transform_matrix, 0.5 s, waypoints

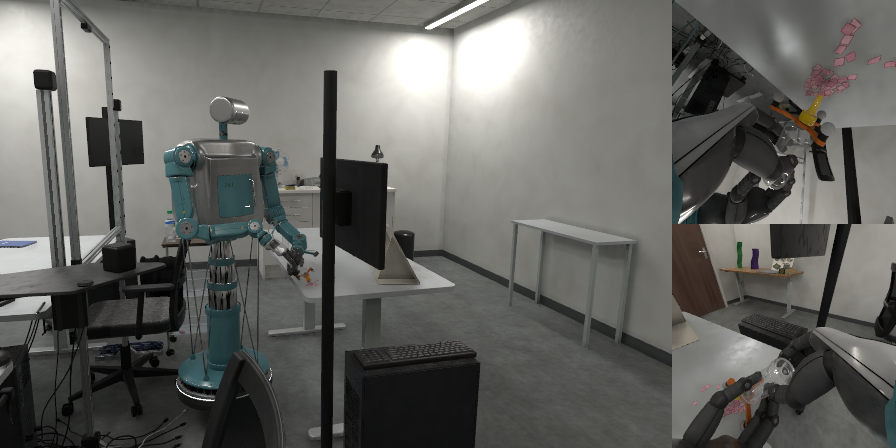R 450 38 113, 24 59 -77, 92 -40 -2, 26, tips 15 27 123, 25 68 125, 6 67 124. L 455 69 88, 85 -52 12, 27 60 76, 14, tips 15 -35 122, 22 -64 125, 8 -63 124. Base. Camera 1846 -1386 626, -62 76 -17, 77 63 1
right matrix: 0.321 0.917 0.237 0.450 0.700 -0.398 0.592 0.038 0.638 -0.024 -0.770 0.113; gripper: 0.026; thumb: 0.015 0.027 0.123; index: 0.025 0.068 0.125; middle: 0.006 0.067 0.124
left matrix: 0.464 0.265 0.845 0.455 0.608 0.599 -0.521 0.069 -0.645 0.756 0.117 0.088; gripper: 0.014; thumb: 0.015 -0.035 0.122; index: 0.022 -0.064 0.125; middle: 0.008 -0.063 0.124
base: 0.000 0.000 0.000

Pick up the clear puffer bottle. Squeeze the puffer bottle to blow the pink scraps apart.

right matrix: 0.327 0.914 0.242 0.451 0.698 -0.406 0.590 0.036 0.638 -0.024 -0.770 0.114; gripper: 0.014; thumb: 0.017 0.037 0.121; index: 0.022 0.061 0.124; middle: 0.006 0.063 0.123
left matrix: 0.462 0.264 0.847 0.454 0.611 0.597 -0.520 0.071 -0.643 0.757 0.115 0.086; gripper: 0.001; thumb: 0.015 -0.041 0.121; index: 0.023 -0.059 0.123; middle: 0.006 -0.059 0.123
